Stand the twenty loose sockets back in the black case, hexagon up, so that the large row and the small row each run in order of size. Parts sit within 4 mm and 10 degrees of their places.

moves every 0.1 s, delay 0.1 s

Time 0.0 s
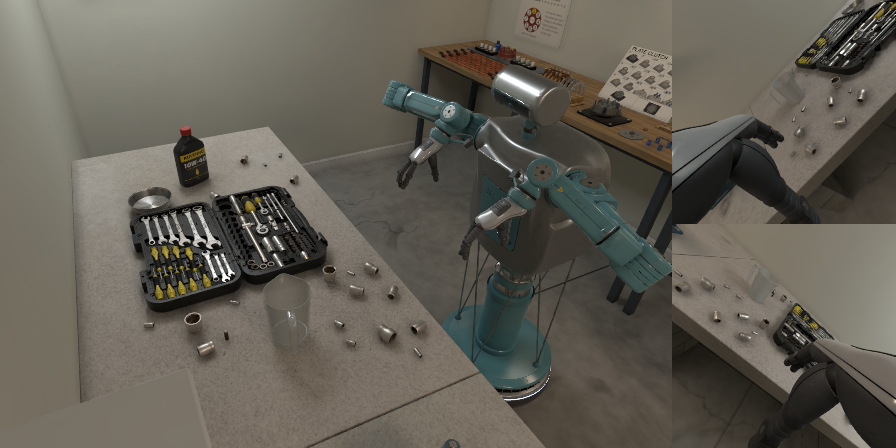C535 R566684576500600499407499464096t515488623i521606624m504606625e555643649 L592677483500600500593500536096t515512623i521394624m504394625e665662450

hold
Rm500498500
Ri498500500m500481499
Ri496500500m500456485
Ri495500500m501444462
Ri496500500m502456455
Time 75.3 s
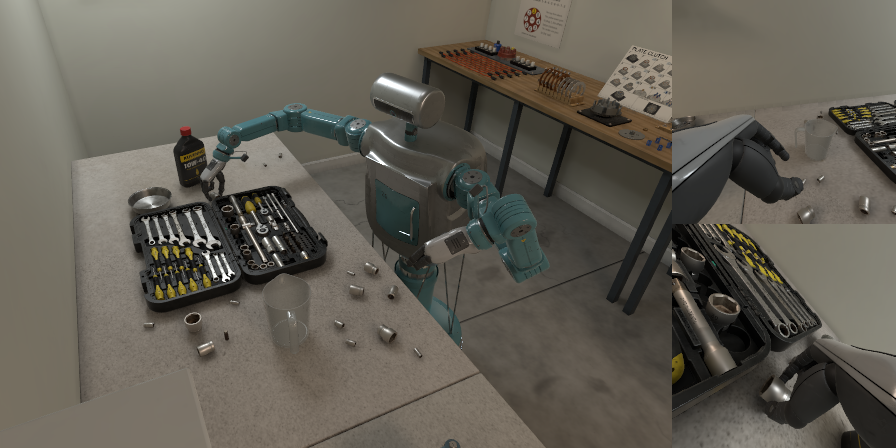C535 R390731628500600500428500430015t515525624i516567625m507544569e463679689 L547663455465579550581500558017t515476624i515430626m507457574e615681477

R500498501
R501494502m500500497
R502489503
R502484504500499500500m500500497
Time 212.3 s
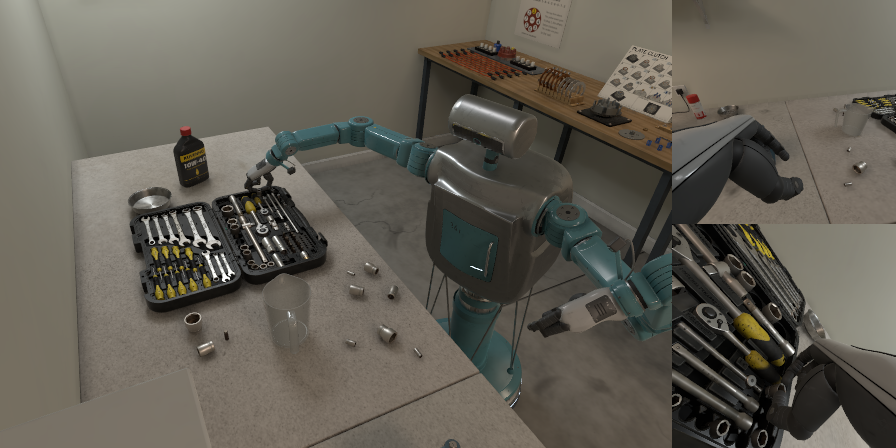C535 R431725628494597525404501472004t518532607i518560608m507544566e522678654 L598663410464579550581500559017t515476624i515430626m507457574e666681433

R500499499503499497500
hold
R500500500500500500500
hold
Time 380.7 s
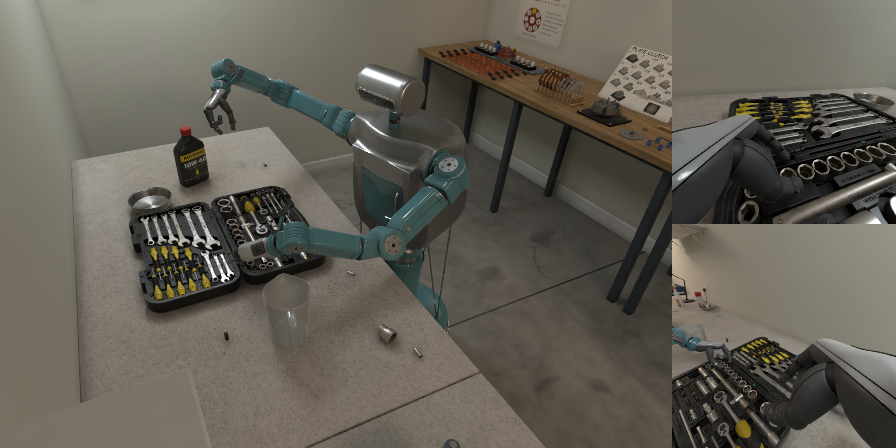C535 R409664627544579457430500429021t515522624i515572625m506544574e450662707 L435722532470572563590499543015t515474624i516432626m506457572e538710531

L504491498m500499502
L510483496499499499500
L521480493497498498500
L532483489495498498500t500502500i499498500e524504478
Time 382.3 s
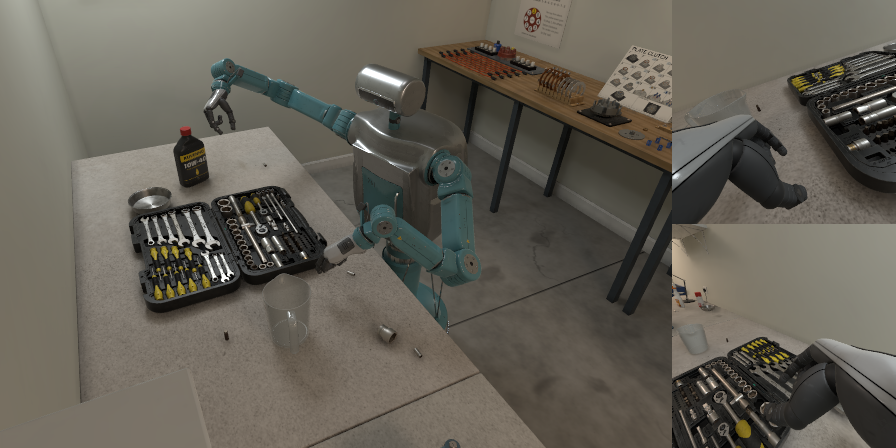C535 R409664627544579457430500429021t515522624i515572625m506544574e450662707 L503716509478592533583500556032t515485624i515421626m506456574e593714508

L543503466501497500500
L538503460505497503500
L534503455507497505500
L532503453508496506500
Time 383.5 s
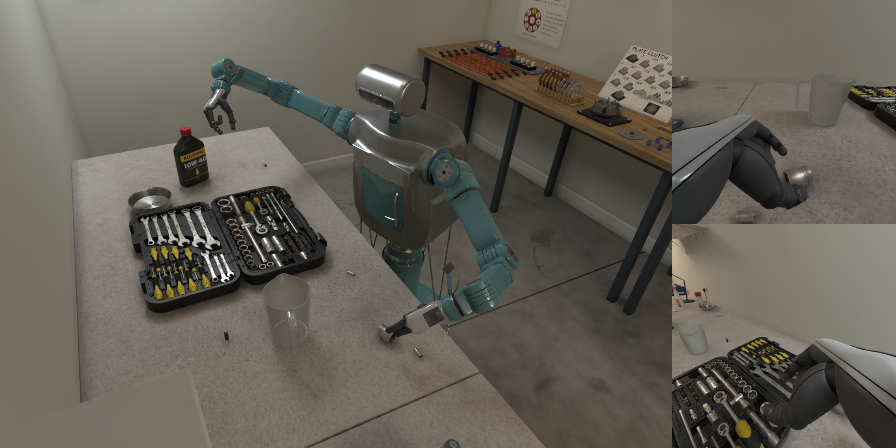C535 R409664627544579457430500429021t515522624i515572625m506544574e450662707 L543719457453571552574500567032t515485624i515421626m506456574e613708509

L513502480503498502500
L510502485502499502500
L505501492501499501500
L502500497
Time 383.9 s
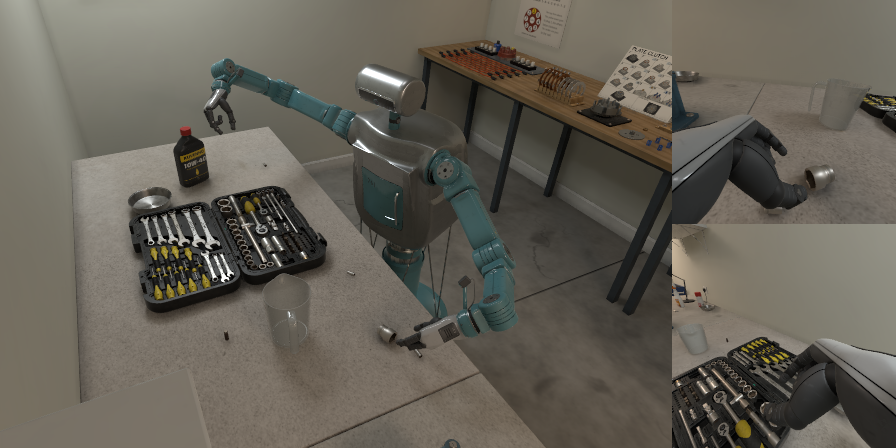C535 R409664627544579457430500429021t515522624i515572625m506544574e450662707 L547720450450568553573500569032t515485624i515421626m506456574e610705507

hold
L500500500
hold
L497503502
L494508507500499500500
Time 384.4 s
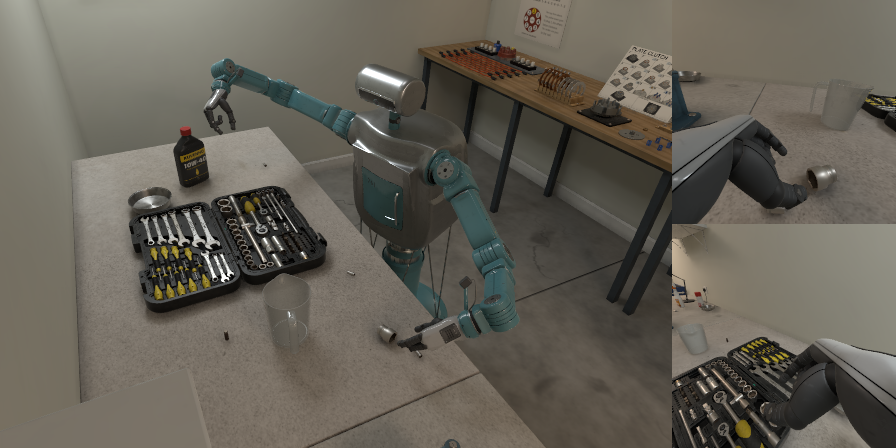C535 R409664627544579457430500429021t515522624i515572625m506544574e450662707 L547720451450568553572500569032t515485624i515421626m506456574e610705507

L490513512
L488516515500498500500
L487516514
L489514511
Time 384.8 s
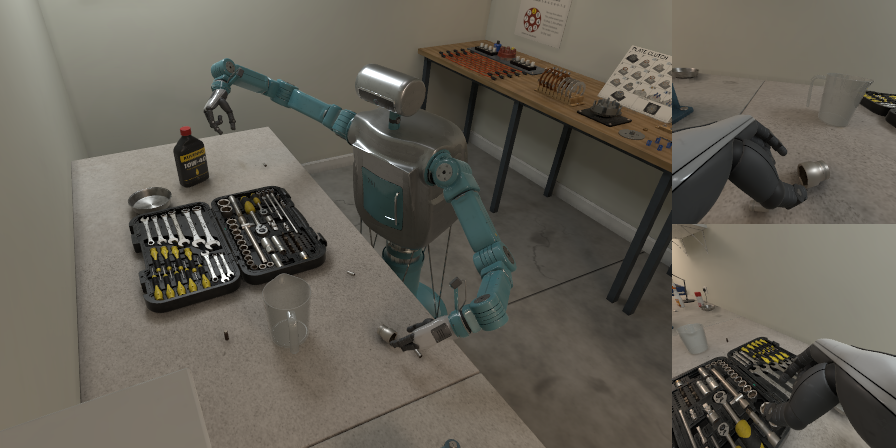C535 R409664627544579457430500429021t515522624i515572625m506544574e450662707 L542726456449569552571500571032t515485624i515421626m506456574e613711511

L491510508
L494507507
L495506506
L496505504
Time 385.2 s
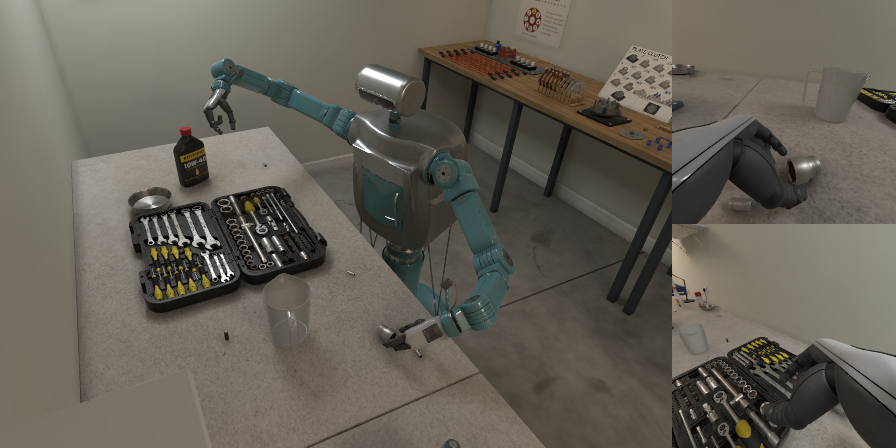C535 R409664627544579457430500429021t515522624i515572625m506544574e450662707 L539730459448568551571500571032t515485624i515421626m506456574e613714513

L497504502
L498502502
L499501502
hold
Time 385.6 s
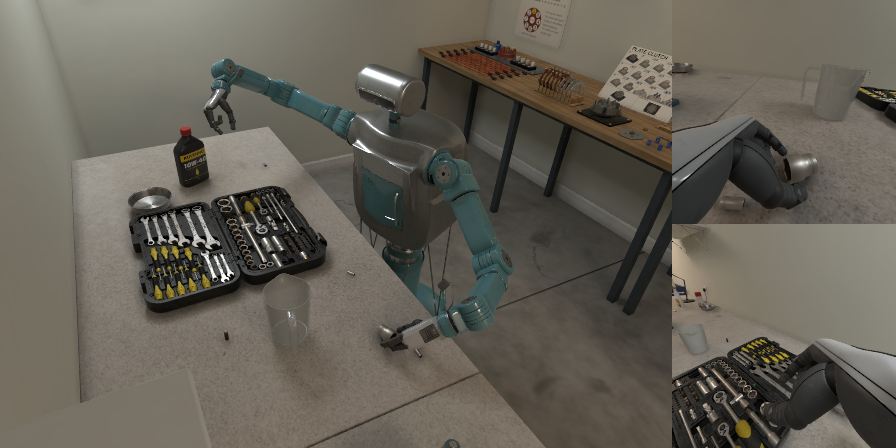C535 R409664627544579457430500429021t515522624i515572625m506544574e450662707 L538731460448568552571500571032t515485624i515421626m506456574e613715513

hold
Lt500496500i500503500
Lt500493500i500505500
Li500505500
Lt500495500i500506500
Lt500496500i500506500
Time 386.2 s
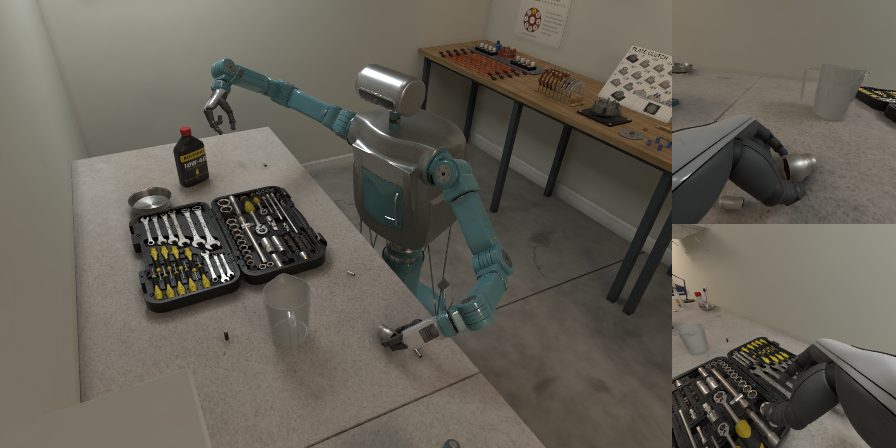C535 R409664627544579457430500429021t515522624i515572625m506544574e450662707 L538731460448568552571500571024t515479624i515425626m506456574e613715513

Lt500496500i500506500
Lt500496500i500507500
Lt500497499i500506499
Lt501489497i502513496m500500497
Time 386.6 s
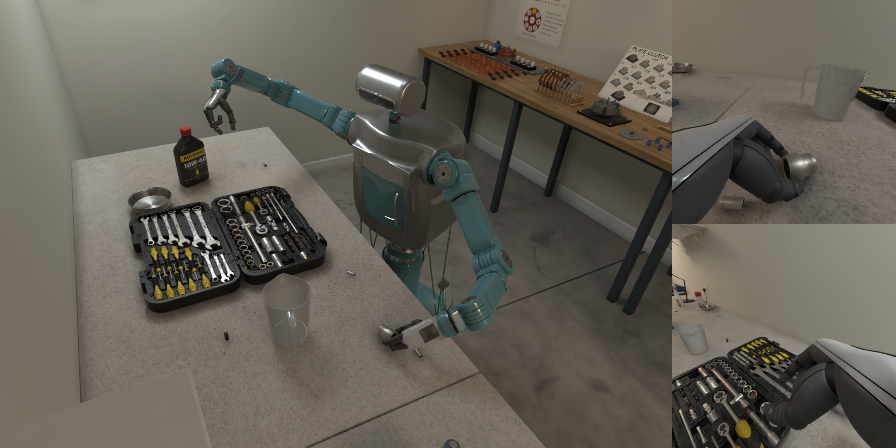C535 R409664627544579457430500429021t515522624i515572625m506544574e450662707 L538731460448568552571500571020t515477625i515430626m506456574e613715513

Lt502481495i503519494
Lt502478494i503520494m500500497
Lt502478494m500500497
Lm500500497
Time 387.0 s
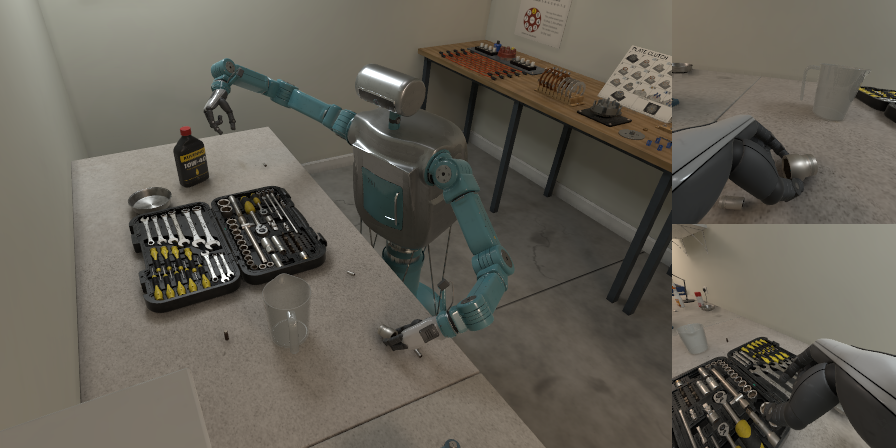C535 R409664627544579457430500429021t515522624i515572625m506544574e450662707 L538731460448568552571500571018t515476624i516431625m506456571e613715513

Lm500500497
Li502520494m500500497
hold
L499498500m500500497
L498494501500500499500
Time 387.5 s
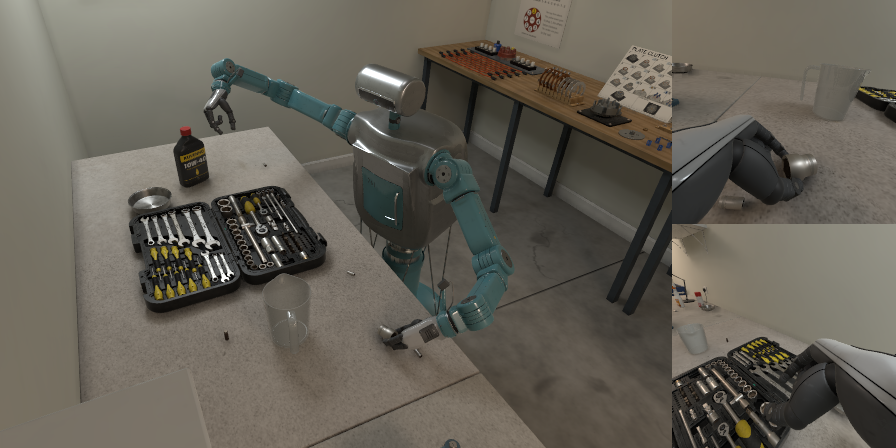C535 R409664627544579457430500429021t515522624i515572625m506544574e450662707 L538731460448568552571500571018t515476624i515431625m506456567e613715513

L497489504498501498500m500500497
L495485507497503497500
L493484512495505495500
L491484518493507493500m500499498
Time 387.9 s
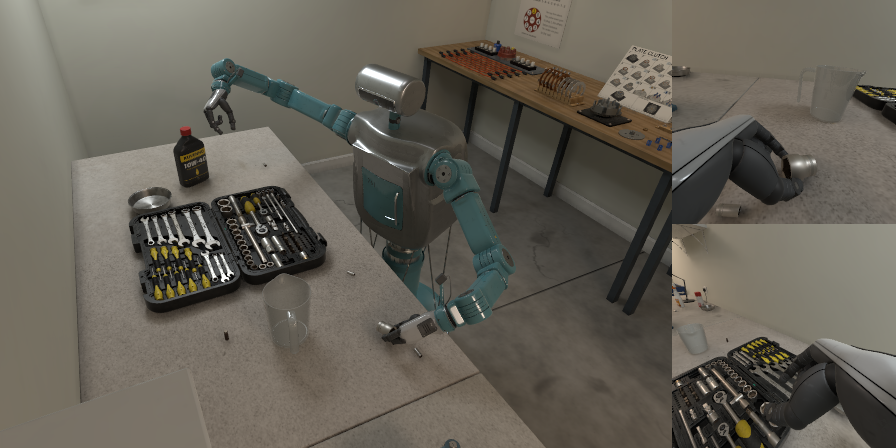C535 R409664627544579457430500429021t515522624i515572625m506544574e450662707 L537726462452572551573499569018t515476624i515431625m506456564e613713512

L489486524492508491500
L487487530491510490500
L484487535490511490500
L480485539489511491500
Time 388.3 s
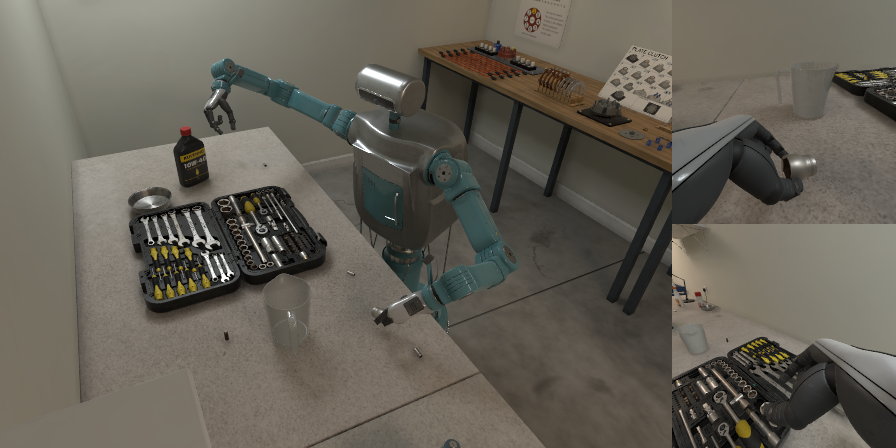C535 R409664627544579457430500429021t515522624i515572625m506544574e450662707 L532721473469583546581497559018t515476624i515431625m506455562e614709510

L476483542489511491500
L472481542489510492500
L468480540490509493500
L465480538491509494500
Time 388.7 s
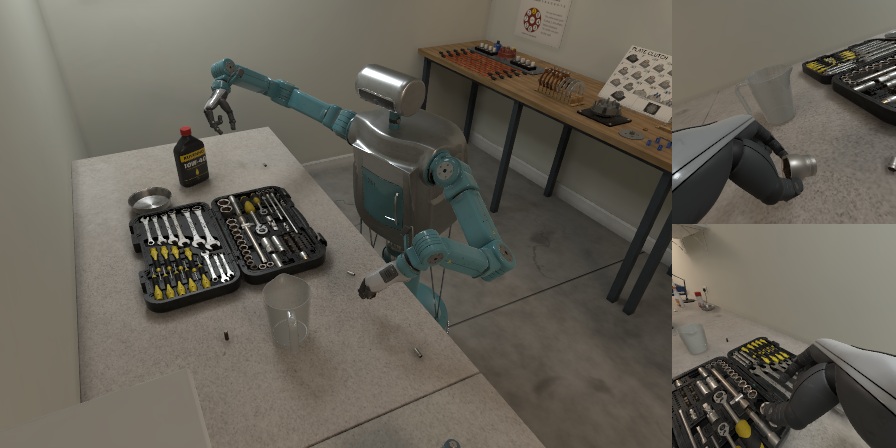C535 R409664627544579457430500429021t515522624i515572625m506544574e450662707 L522715489487593535588495547018t515476624i515431625m506455562e605706506

L462480536491508494500
L460480533491507496500
L458480530492505497500
L457480527492505497500
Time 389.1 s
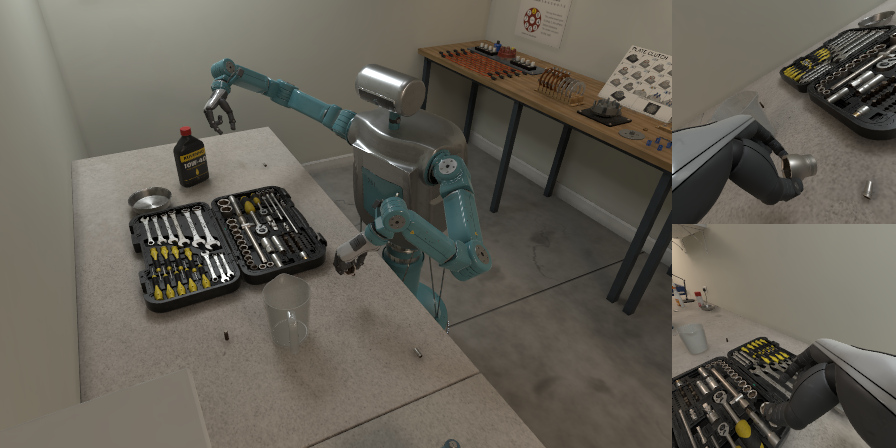C535 R409664627544579457430500429021t515522624i515572625m506544574e450662707 L506707503498597523592493538018t515476624i515431625m506455562e584702503

L455481523491504497500
L453481520490504498500
L451482516489503499500
L450483511488503499500
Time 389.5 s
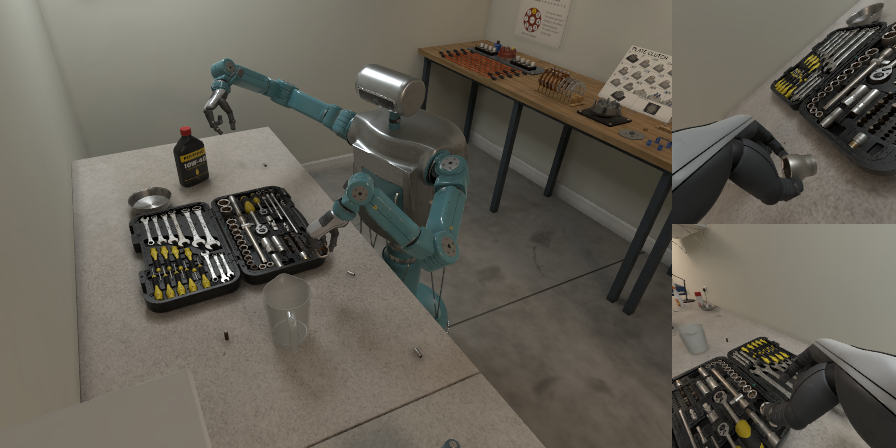C535 R409664627544579457430500429021t515522624i515572625m506544574e450662707 L487699512503599509594494534018t515476624i515431625m506455562e561693506

L449485506486503499500
L449488499484503499500
L453492493483503499500
L458496488482502498500
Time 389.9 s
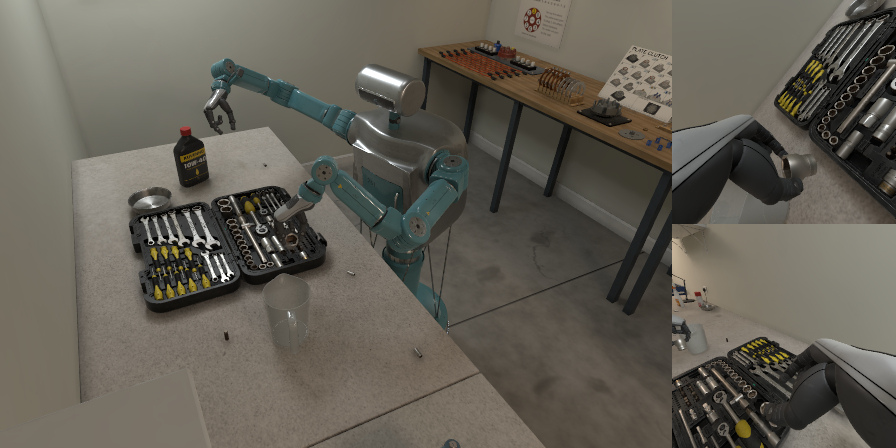C535 R409664627544579457430500429021t515522624i515572625m506544574e450662707 L466693512507599488595497531018t515476624i515431625m506455562e544682515

L465501484481503498500
L471506481481503499500
L476511479482503499500
L480515479482504498500
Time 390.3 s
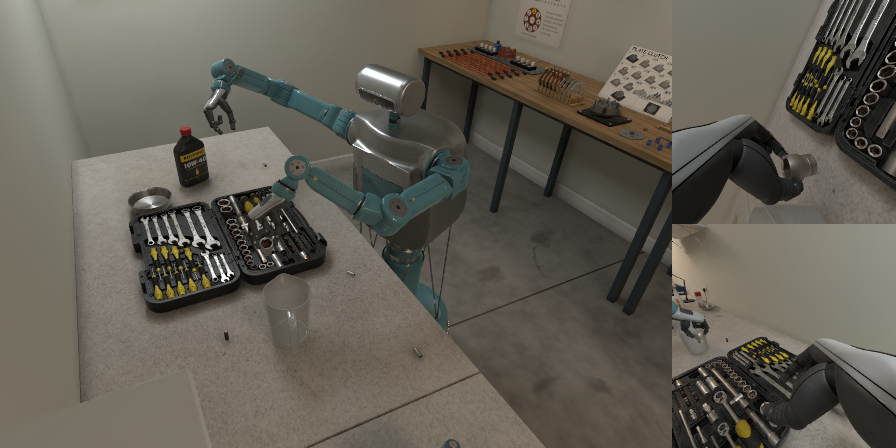C535 R409664627544579457430500429021t515522624i515572625m506544574e450662707 L452694505509592462596502527018t515476624i515431625m506455562e536677522

L484518481482504498500
L487522483483504498500
L489524487486504498500
L491524492489503498500
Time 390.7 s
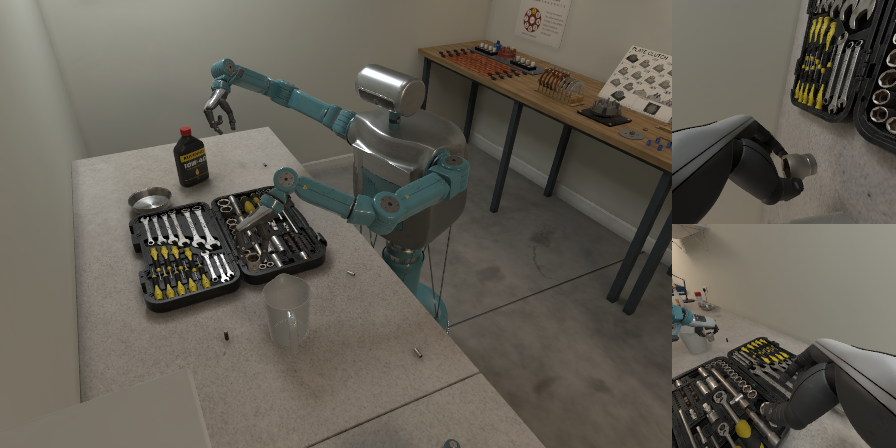C535 R409664627544579457430500429021t515522624i515572625m506544574e450662707 L446701496510580440598504522018t515476624i515431625m506455562e534681524

L493518496493502499500
L497510499497501500500
hold
hold
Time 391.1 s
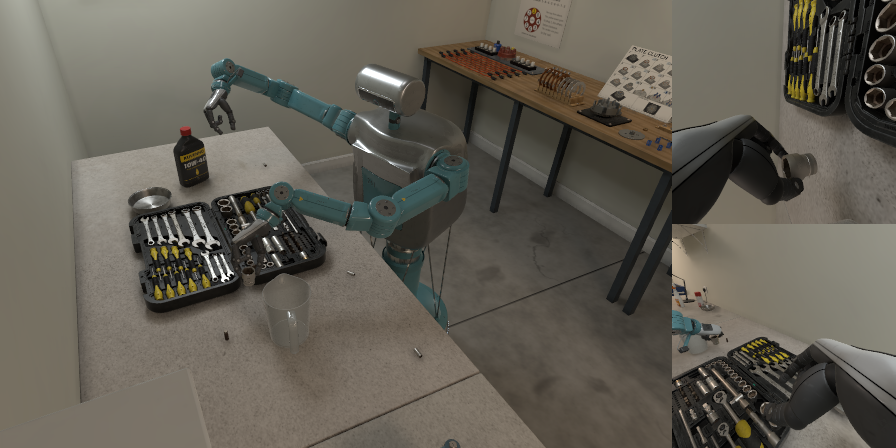C535 R409664627544579457430500429021t515522624i515572625m506544574e450662707 L443707495509574434598504519018t515476624i515431625m506455562e533684525

hold
B499499500
B496494496
L500499500499500500500 B489484488
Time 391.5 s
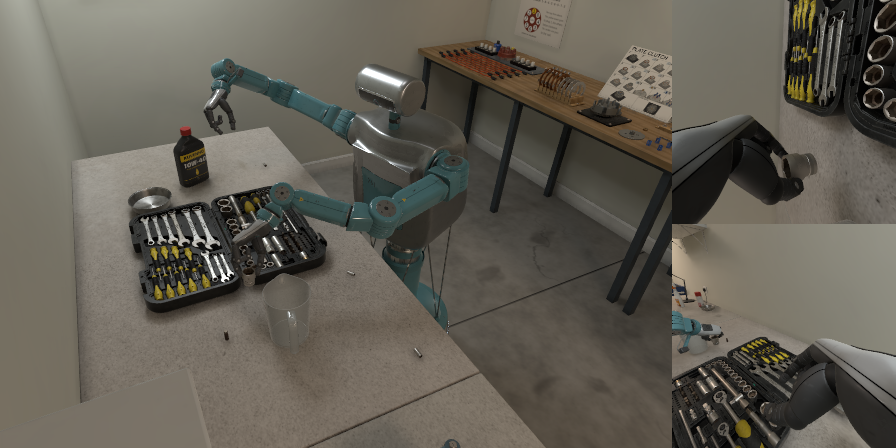C535 R409664628544579457430500429021t515522624i515572625m506544574e451662708 L443707496509574434598504518018t515476624i515431625m506455562e533684526

B482473479
B475463471
L500498503 B470456465
B466452462
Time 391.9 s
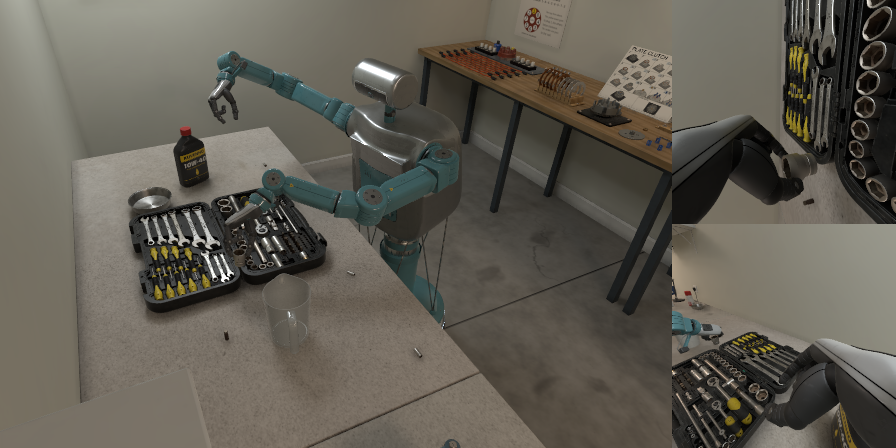C535 R406664660540579453424500435021t515522624i515572625m506544574e455662736 L429707525504574433599504510018t515476624i515431625m506455562e522684548

B465451461
B466452462
B468455464
B472461469
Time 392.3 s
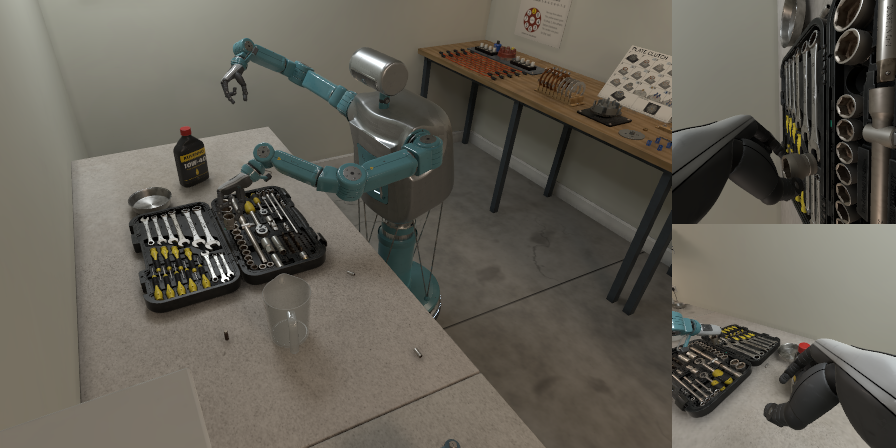C535 R408664706534579449417500445021t515522624i515572625m506544574e466662775 L416707569496574432600504498018t515476624i515431625m506455562e510684580

B479469476
B486479484
B494490492
hold
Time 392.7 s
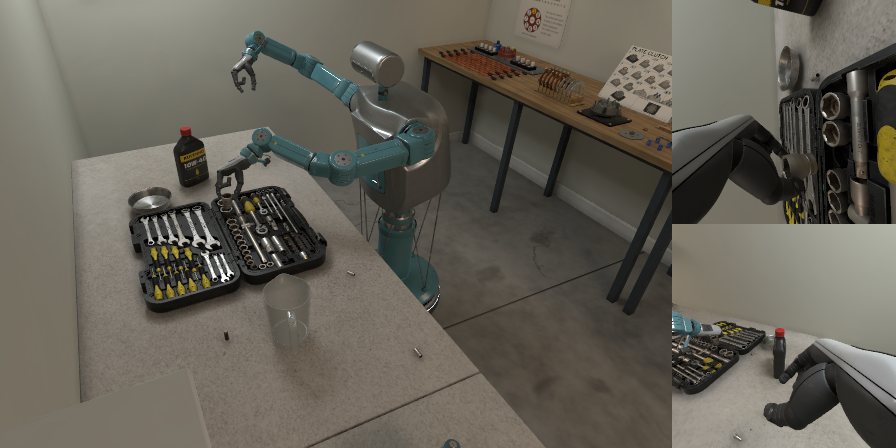C535 R411664727531579447414500449021t515522624i515572625m506544574e472662793 L411707590492573433600504493018t515476624i515431625m506455562e506684596

hold
hold
Lt500479494
hold
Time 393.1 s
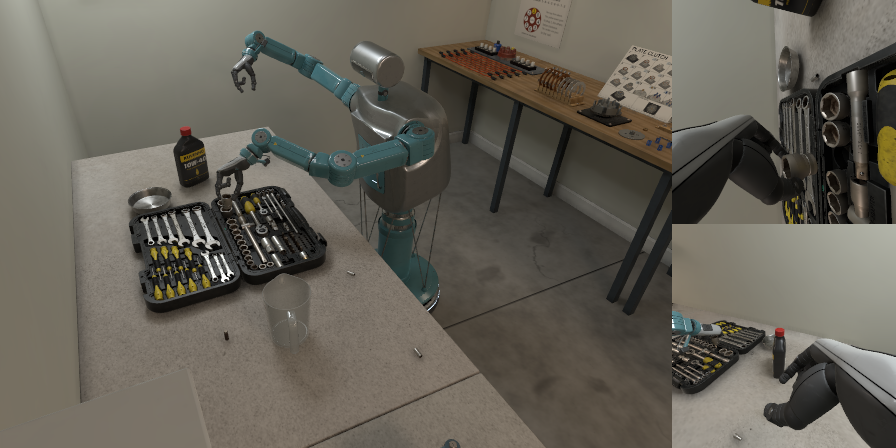C535 R411664726531579447414500449021t515522624i515572625m506544574e472662792 L411707589492574433600504493018t515476624i515431625m506455562e506684595

hold
L500507500
L501513501
L501515501500501500500
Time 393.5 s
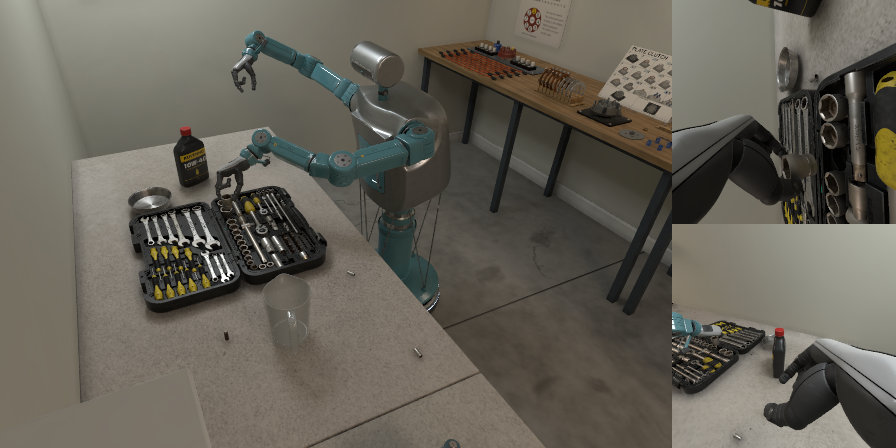C535 R411664726531579447414500449021t515522624i515572625m506544574e472662793 L411709589492574433600504493018t514476624i515431625m506455562e506685595

L501513500
L500510500
L500508500
hold
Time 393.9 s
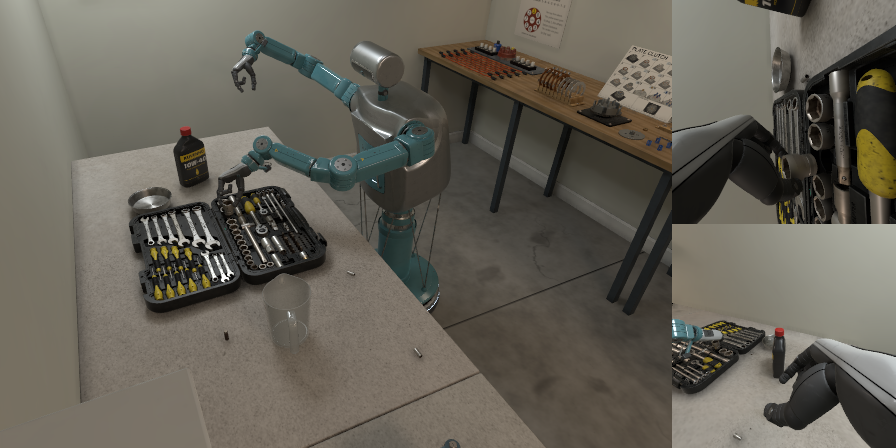C535 R411664726531579447414500449021t515522624i515572625m506544574e472662793 L411714589491574433600504492018t514476624i515431625m506455562e507688595

hold
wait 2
L500500500499500499500
L500499500
L500499500500500500500
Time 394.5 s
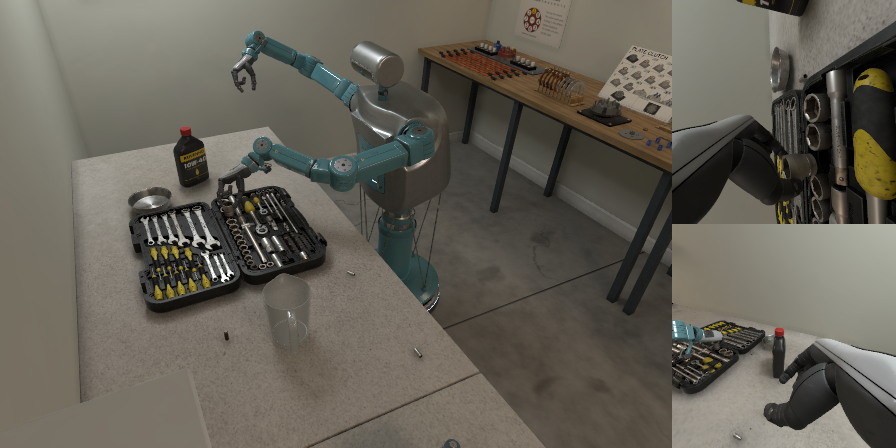C535 R411664726531579447414500449021t515522624i515572625m506544574e472662793 L411715589492573432600504492018t514476624i515431625m506455562e507688595

hold
hold
hold
L500501501
L500503501t502479494
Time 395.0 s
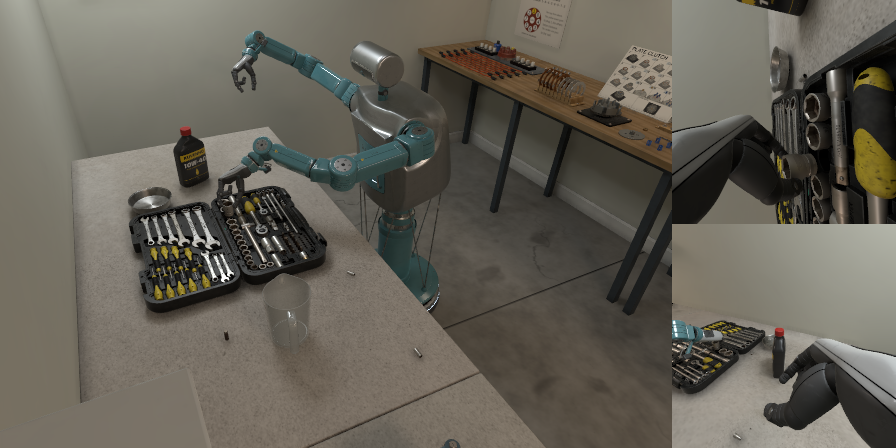C535 R411664726531579447414500449021t515522624i515572625m506544574e472662793 L411714589492573433600504492018t514476624i515431625m506455562e507688595

L500504500
L500505500
L500505500
L500505500
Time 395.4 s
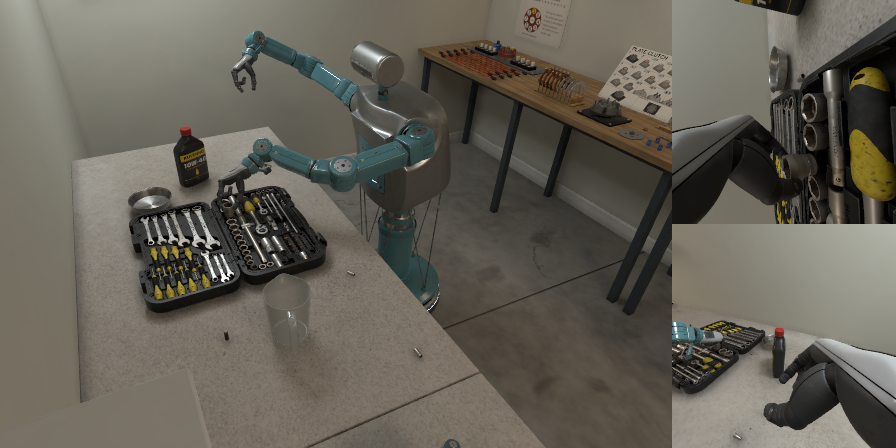C535 R411664726531579447414500449021t515522624i515572625m506544574e472662793 L411716589492573433600504492018t514476624i515431625m506455562e507689595

L500505500
L500505500
L500505500
L500504500
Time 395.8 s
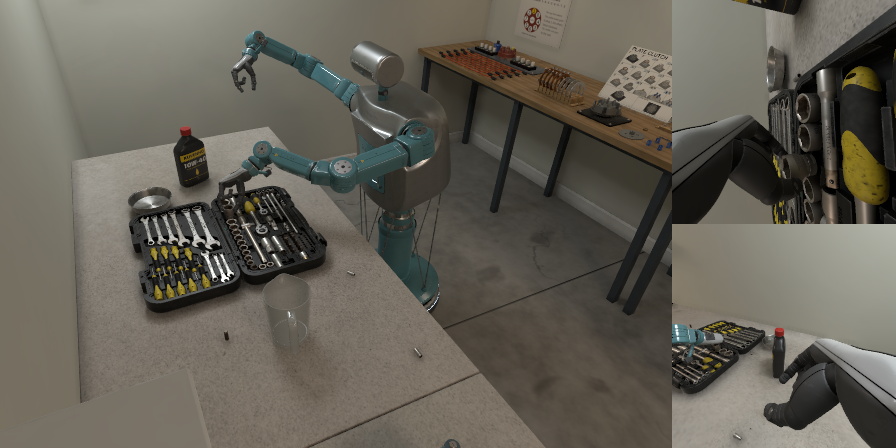C535 R411664726531579447414500449021t515522624i515572625m506544574e472662793 L411719589492573433600504492018t514476624i515431625m506455562e507690595

L500503501
L500502501
L500502500
L501502500
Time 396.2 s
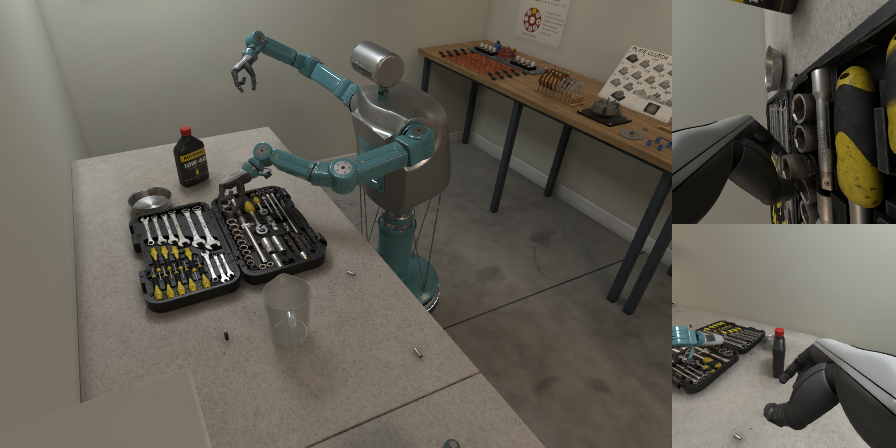C535 R411664726531579447414500449021t515522624i515572625m506544574e472662793 L411720589492573433600504492018t514476624i515431625m506455562e507691596

L501502500
L500503500
L500503500
L500503500
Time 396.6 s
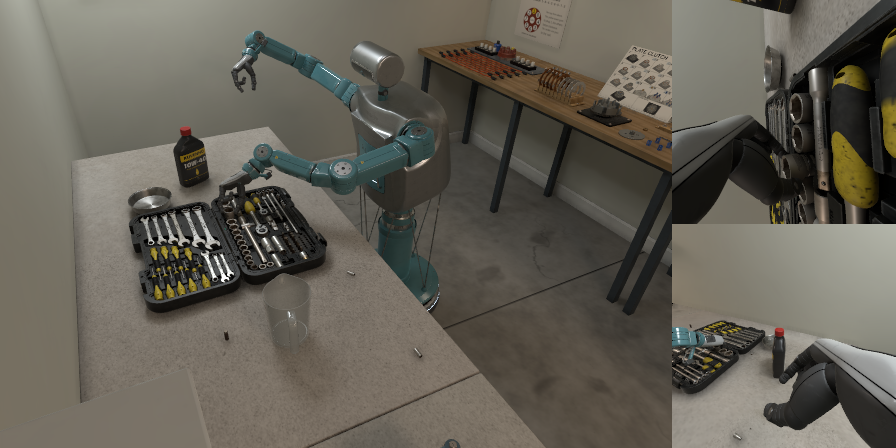C535 R411664726531579447414500449021t515522624i515572625m506544574e472662793 L411721589492573433600504492018t514476624i515431625m506455562e507692595

L500502500
hold
hold
hold
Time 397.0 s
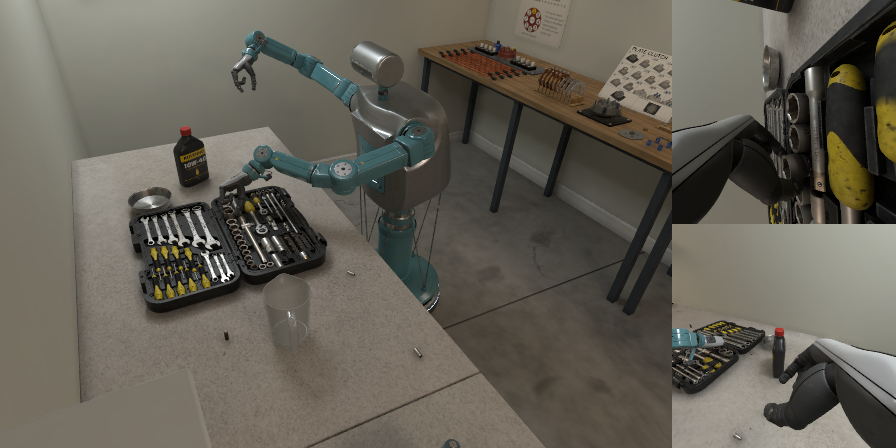C535 R411664726531579447414500449021t515522624i515572625m506544574e472662793 L411722589492573433600504492018t514476624i515431625m506455562e507692595

hold
Lt502484496i502515496
Lt501495499i501505499
Lt500501500i500499500
Lt499501500i500499500
Lt499502500i500498500
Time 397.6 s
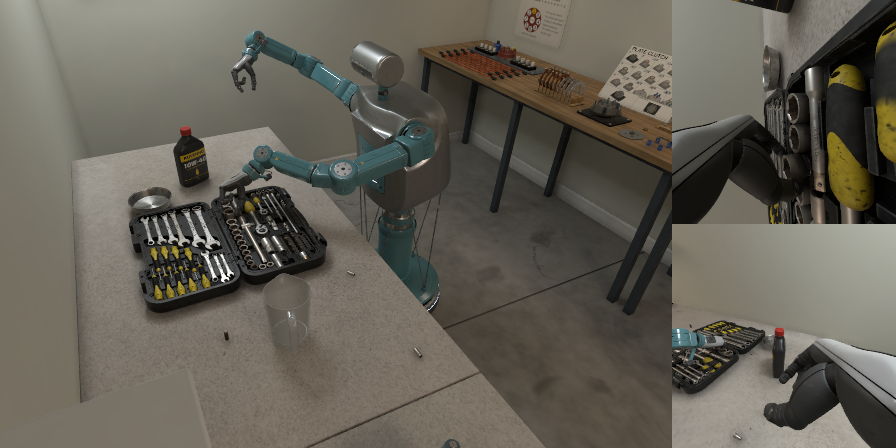C535 R411664726531579447414500449021t515522624i515572625m506544574e472662793 L411722589492573433600504492021t515478624i515429625m506455562e507692596

Lt500502500i500498500
Lt500502500i500498500
hold
hold
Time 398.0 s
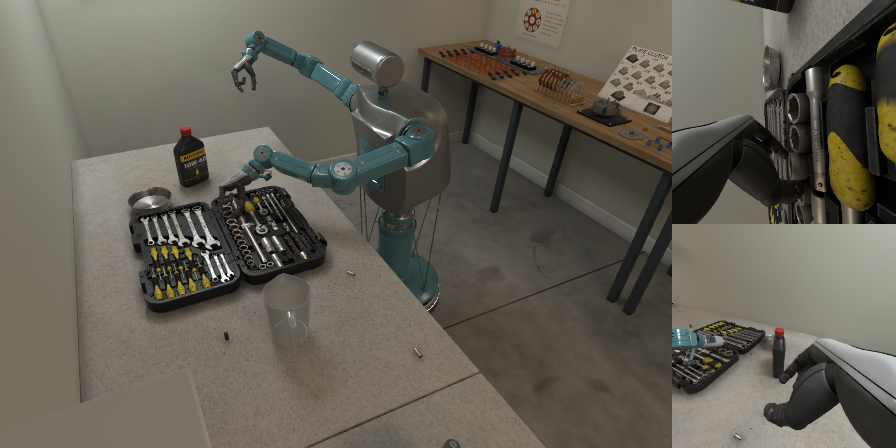C535 R411664726531579447414500449021t515522624i515572625m506544574e472662793 L411722589492573433600504492024t514480624i515427625m506455562e507692596

Lm500501505
Lm500502507
Lm500501509
Lt501500500m500500507
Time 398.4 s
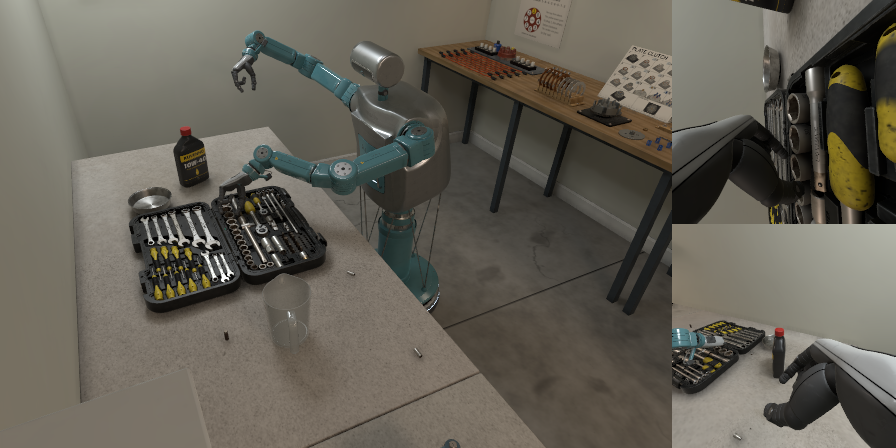C535 R411664726531579447414500449021t515522624i515572625m506544574e472662793 L411722589492573433600504492023t514480624i515427625m506457569e507692596

Lm500500505
L500496500
L500487500
L500479500
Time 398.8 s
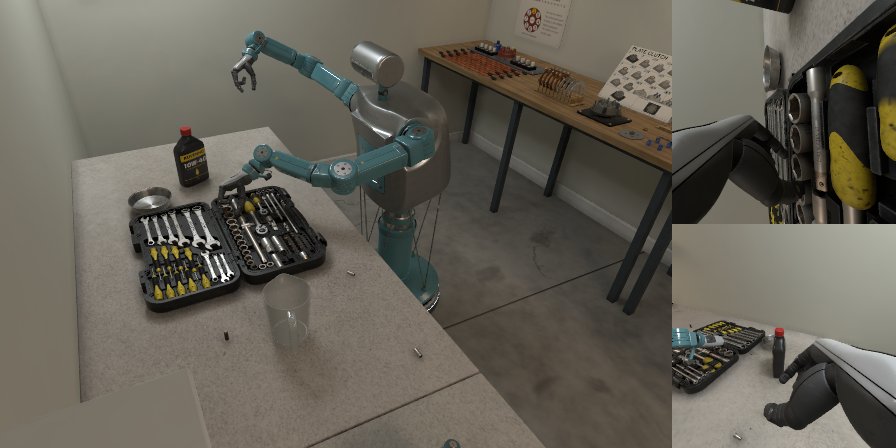C535 R411664726531579447414500449021t515522624i515572625m506544574e472662793 L411720589492573433600504492023t515480624i515427625m506457573e507691595

L500475500
L500480501
L500490501
hold
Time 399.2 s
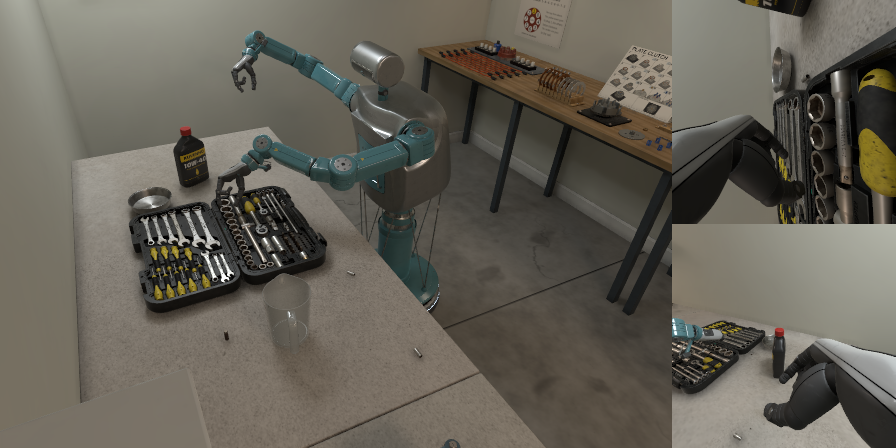C535 R411664726531579447414500449021t515522624i515572625m506544574e472662793 L411712589492573433600504492023t515480624i515427625m506457573e506687595

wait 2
Lt500501500i500498500
Lt500508501i500490501
Lt500519502i500479501
Lt500527500i500473499
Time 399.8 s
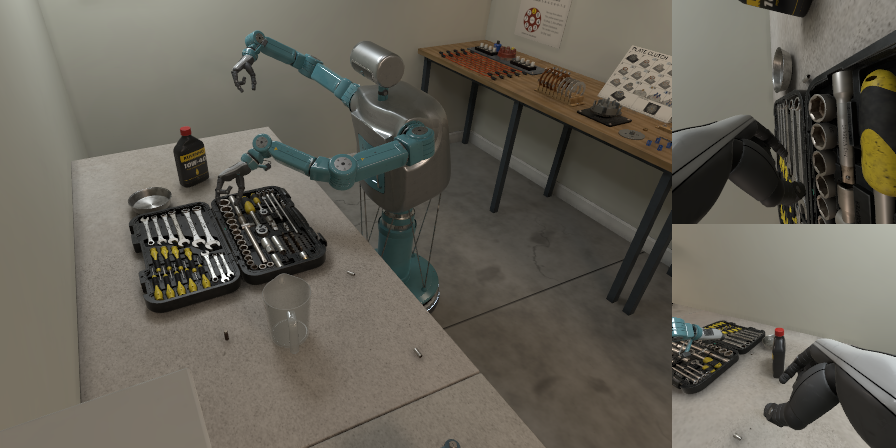C535 R411664726531579447414500449021t515522624i515572625m506544574e472662793 L411712589492573433600504492036t515487625i515417627m506457574e506687595

Lt500525498i500477497m500500501
hold
hold
hold
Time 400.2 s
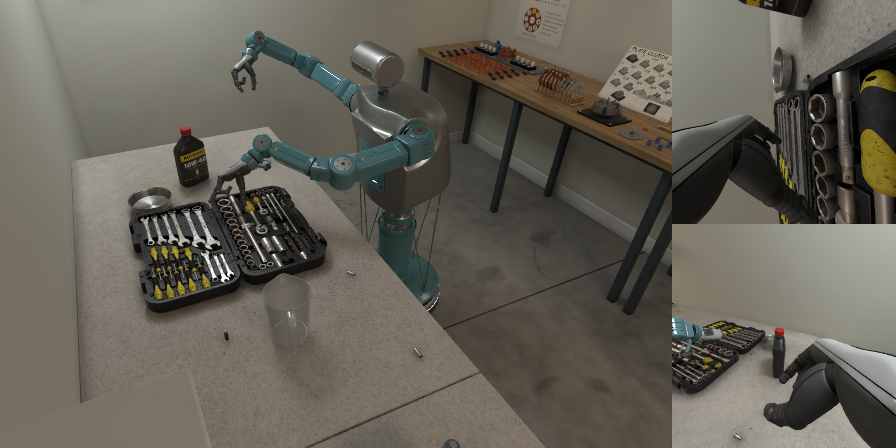C535 R411664726531579447414500449021t515522624i515572625m506544574e472662793 L411712589492573433600504492071t515511623i515394624m506457574e506687595

hold
L508495496500499501500t500491501i500505502
L517491492499497501500t500485501i500511502
L527488488499496501500t500485499i500511502e514499474
